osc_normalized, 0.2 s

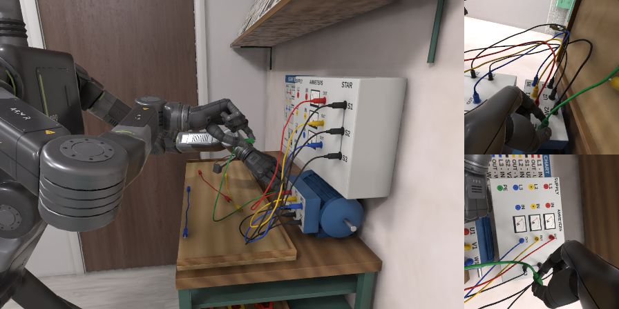R 518 -133 272, 71 -50 -50, 70 53 48, 1, tips 15 35 124, 16 58 125, 7 45 63, -10 43 56, -22 42 51. L 639 12 78, 67 -19 -72, -1 97 -26, 2, tips 16 -36 124, 16 -61 126, 6 -45 62, -10 -42 56, -22 -42 51. Base. Camera 415 -754 418, 11 96 -28, 99 -11 -1

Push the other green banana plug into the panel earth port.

[-0.020, 0.009, 0.003, -0.011, 0.017, 0.042, 1.00, 0.000, 0.000, 0.000, 0.000, 0.000, 0.000, 0.000, 0.000, 0.000, 0.000, 0.000, 0.000, 0.000, 0.000, 0.000, -0.044, 0.016, 0.038, 0.003, 0.004, -0.004, 0.92, 0.001, 0.014, 0.002, 0.000, -0.015, 0.000, 0.000, 0.000, 0.000, 0.000, 0.000, 0.000, 0.000, 0.000, 0.000, 0.000, 0.000, 0.000]
